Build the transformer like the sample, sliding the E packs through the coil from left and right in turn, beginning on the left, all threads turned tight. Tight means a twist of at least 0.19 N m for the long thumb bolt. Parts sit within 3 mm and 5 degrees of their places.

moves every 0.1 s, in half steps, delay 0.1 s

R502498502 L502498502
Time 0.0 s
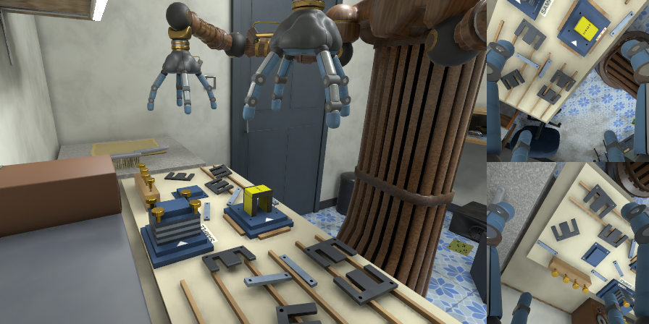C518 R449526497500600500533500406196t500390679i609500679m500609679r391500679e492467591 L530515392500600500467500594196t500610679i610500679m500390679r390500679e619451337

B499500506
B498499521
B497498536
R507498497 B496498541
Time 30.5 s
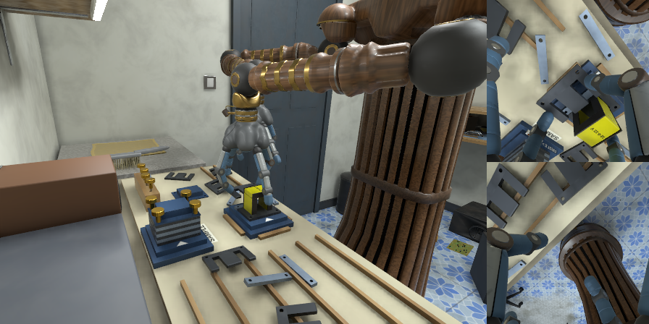C518 R512567490500600500587500548088t500447679i646500658m500554679r355500659e489484591 L504574431501600500587499549075t500547679i616500677m500452679r384500677e580493359

hold
hold
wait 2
L502496498
L503496496
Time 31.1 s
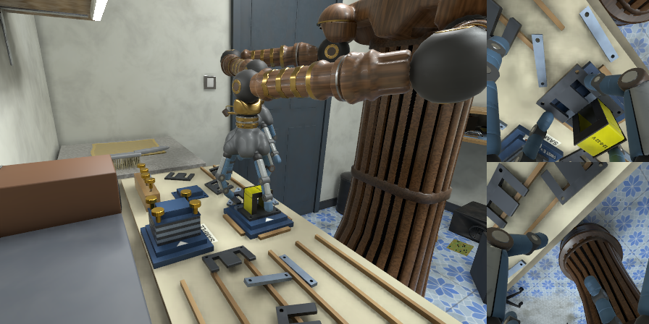C518 R512567490500600500587500548088t500447679i646500658m500554679r355500659e489484591 L504576430500600500587500549075t500547679i616500677m500452679r384500677e580493359

hold
hold
hold
L505500495
L506504489
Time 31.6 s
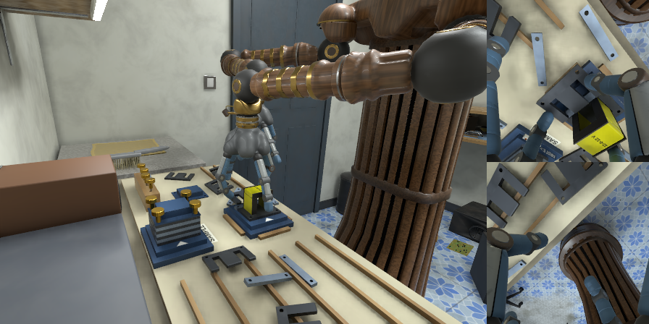C518 R512567490500600500587500548088t500447679i646500658m500554679r355500659e489484591 L505576430500600500587500549075t500547679i616500677m500452679r384500677e581493358

L512502480
L518498471
L523496464
L524498460e531492477
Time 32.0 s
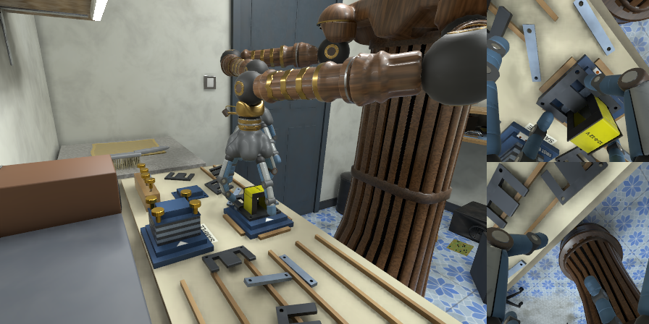C518 R512567490500600500587500548088t500447679i646500658m500554679r355500659e489484591 L508577424500600500587500549075t500547679i616500677m500452679r384500677e586494355

L521500465e526496483
L517504473m500541479e521504488
L511504486t500480492i507500497m500531486r492500496e509500494
Lt500495497i520500489m500511495r480500488
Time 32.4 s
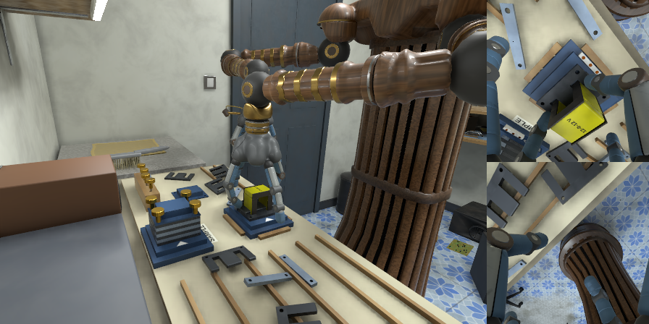C518 R513567490500600500587500548088t500447679i646500658m500554679r355500659e489484591 L511578418500600500587500549075t500547679i616500677m501453679r384500677e591493351

L502498500t500506500i522500486m500496499r479500487
Lt500507501i522500484m500493500r484500489
Lt500508501m500492500r487500490
Lt500503500m500495500r491500493
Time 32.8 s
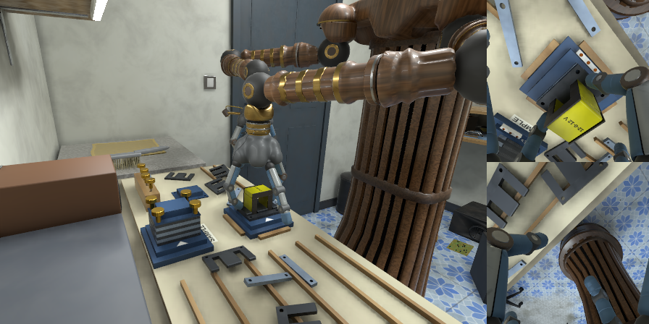C518 R512567490500600500587500548088t500447679i646500658m500554679r355500659e489484591 L511578418500600500587500549084t500552679i641500661m500449679r362500664e591493351

Lm500499500r494500495
Lt500499500r497500498
hold
hold
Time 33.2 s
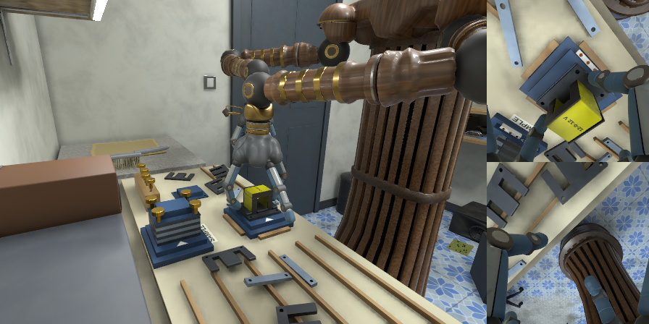C518 R512567490500600500587500548088t500447679i646500658m500554679r355500659e489484591 L511578418500600500587500549088t500554679i646500658m500446679r354500657e591493351

hold
L502484500
L504466499
L514444492
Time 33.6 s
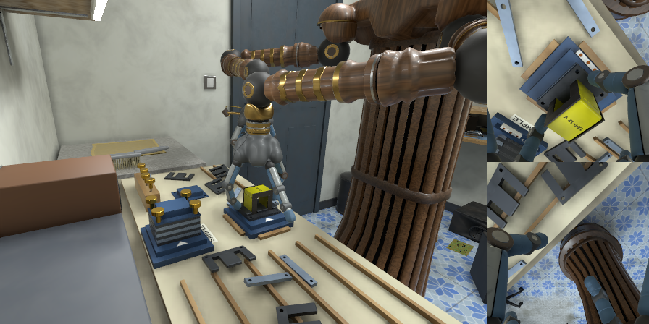C518 R512567490500600500587500548088t500447679i646500658m500554679r355500659e489484591 L511575418500600500587500549088t500554679i646500658m500446679r354500658e591491351

R504500499500502500500 L527430485
R507502487500514500500 L548432471e544464472
R510504471500532500500 L569446456e566468464
R515510452500556500500 L584464447e583478461
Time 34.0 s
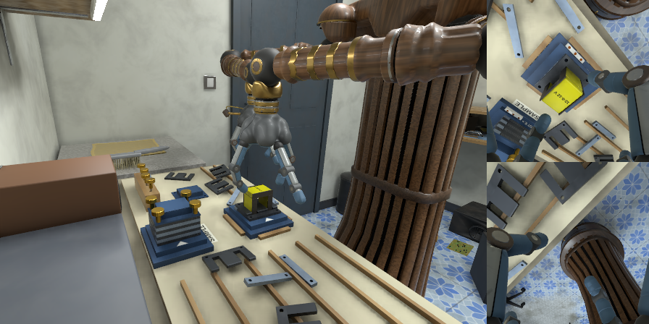C518 R513568487501600500593499537088t500447679i646500658m500554679r355500659e488486588 L521560411499600500587501549088t500554679i646500657m500446679r354500658e602483345

R519516434500574500500 L589476442e593482461
R520518428500582502500 L587478441
R520516428500584502500 L586480445
R520514428500586500500e497540418 L586478447
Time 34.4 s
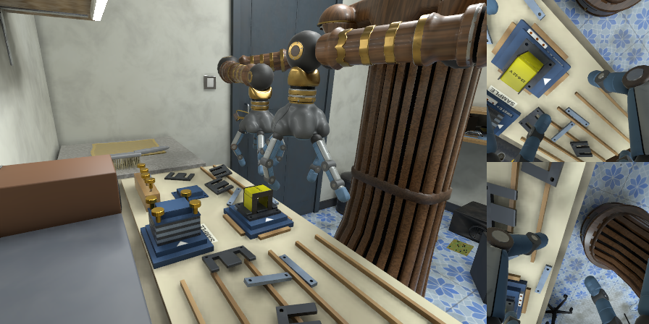C518 R517571474500600500599500486088t500447679i646500658m500554679r355500659e486496571 L537556400499600500587501549088t500554679i646500657m500446679r354500658e624480337

R522518427500586500500e501542419 L587480448
R522518427500588502500e505546420 L590478446
R523520425498590500500e509546420 L593478442
R519520434498580500500e513544433 L593476442
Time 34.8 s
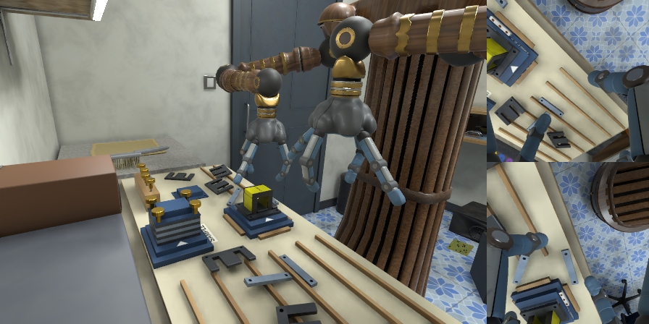C518 R521575458500600500568500427088t500447679i646500658m500554679r355500659e487505553 L557552388499600500587501549088t500554679i646500657m500446679r354500658e650477334

R512522458498554502500 L588478446
R506520481498526502500 L573486457
R503512496498508500500 L545500476
L520508490
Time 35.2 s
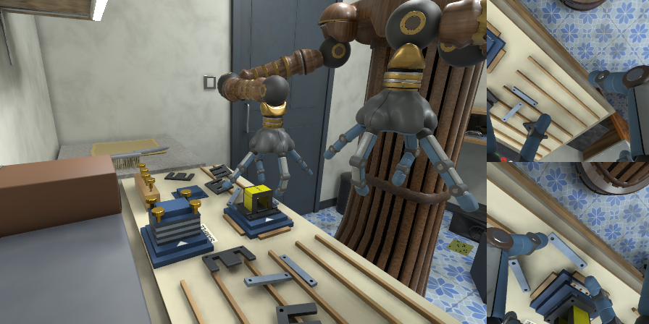C518 R524580449500600500538500408088t500447679i646500658m500554679r355500659e489511547 L575548376499600500587501549088t500554679i646500657m500446679r354500658e672475337

L505508497
hold
hold
hold
